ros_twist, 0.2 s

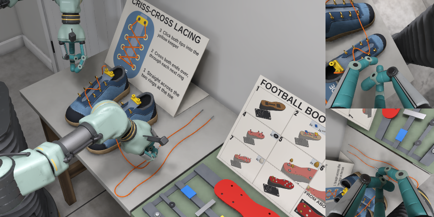R 623 -329 136, 51 18 -84, -79 -28 -54, 7, tips 0 24 113, 6 1 144, -5 1 144. L 461 77 159, -16 -45 -88, -87 -35 34, 21, tips 0 -28 100, 12 -7 146, -12 -7 146. Base. Camera 423 -1027 1000, 22 68 -70, 95 -31 0

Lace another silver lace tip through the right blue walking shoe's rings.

right_twist: {linear: {x: -0.013, y: 0.042, z: 0.220}, angular: {x: 0.11, y: -0.26, z: 0.00}}
right_gripper: {position: 0.014}
right_thumb: {thumb_x: 0.000, thumb_y: 0.000, thumb_z: 0.000}
right_index: {index_x: 0.000, index_y: 0.000, index_z: 0.000}
right_middle: {middle_x: 0.000, middle_y: 0.000, middle_z: 0.000}
left_twist: {linear: {x: 0.000, y: 0.000, z: 0.000}, angular: {x: 0.00, y: 0.00, z: 0.00}}
left_gripper: {position: 0.021}
left_thumb: {thumb_x: 0.000, thumb_y: 0.000, thumb_z: 0.005}
left_index: {index_x: 0.000, index_y: 0.000, index_z: 0.000}
left_middle: {middle_x: 0.000, middle_y: 0.000, middle_z: 0.000}
cmd_vel: {linear: {x: 0.000, y: 0.000}, angular: {z: 0.00}}
